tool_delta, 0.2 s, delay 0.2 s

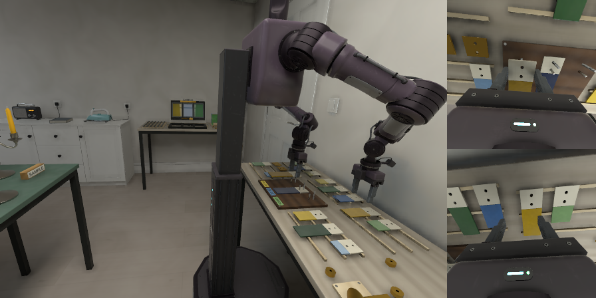R 601 402 762, 0 100 1, 16 0 -99, 69. L 392 405 987, 0 100 1, 16 1 -99, 55. Base. Camera 478, 1 28 96, 100 -4 0

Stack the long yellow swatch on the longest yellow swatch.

R529528528500500500500 L501499503499500500489 B500500500
